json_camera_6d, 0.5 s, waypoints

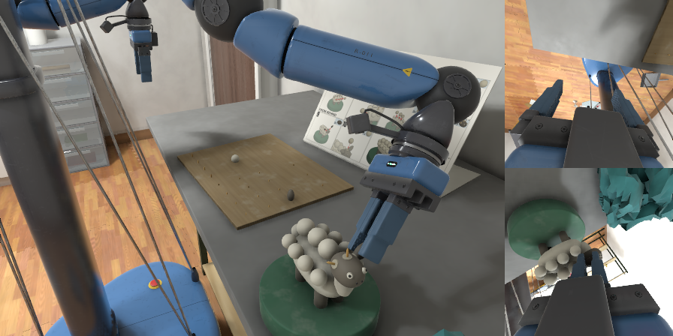R 144 101 471, -49 87 -6, 28 9 -95, 14. L -317 -276 1088, -3 89 45, 39 42 -82, 94. Base. Camera 454, -4 -88 -47
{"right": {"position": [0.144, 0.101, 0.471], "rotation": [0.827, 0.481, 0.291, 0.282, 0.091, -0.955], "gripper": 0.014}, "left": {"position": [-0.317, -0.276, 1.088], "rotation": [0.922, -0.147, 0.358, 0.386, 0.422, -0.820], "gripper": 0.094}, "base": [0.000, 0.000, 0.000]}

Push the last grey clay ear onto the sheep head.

{"right": {"position": [0.144, 0.101, 0.471], "rotation": [0.828, 0.476, 0.297, 0.289, 0.091, -0.953], "gripper": 0.029}, "left": {"position": [-0.317, -0.275, 1.088], "rotation": [0.922, -0.147, 0.358, 0.386, 0.422, -0.820], "gripper": 0.094}, "base": [0.000, 0.000, 0.000]}
